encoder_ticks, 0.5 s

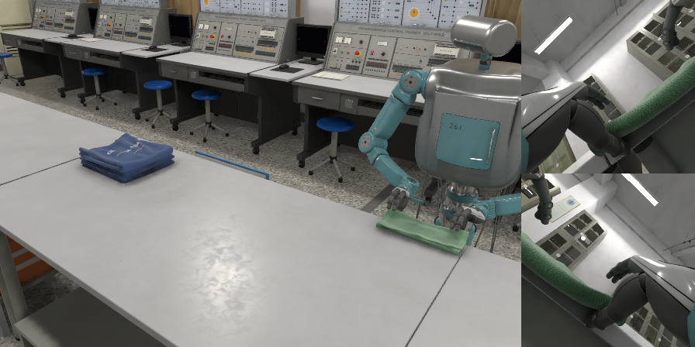R joints 18 28 -59 98 -84 -55 108, 511 -109 830, 87 6 -50, 49 3 87, 81, tips 15 -1 125, 21 95 126, 4 95 125. L joints 10 20 -47 97 -92 -43 107, 513 94 828, 86 -9 -50, -50 5 -87, 82, tips 15 2 124, 21 -95 125, 4 -95 125. Torso joints 285. Base. Camera 1830 314 1598, -73 -54 -42, -60 80 0
2256,2363,1372,3166,1096,1422,3278,81,15,-1,125,21,95,126,4,95,125,2162,2275,1518,3153,996,1563,3267,82,15,2,124,21,-95,125,4,-95,125,285,0,0,2048

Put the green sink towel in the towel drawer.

2250,2370,1378,3196,1111,1423,3251,82,15,-1,125,21,95,126,4,95,125,2153,2278,1526,3182,1015,1568,3236,82,15,1,124,21,-95,125,4,-95,125,285,0,0,2048
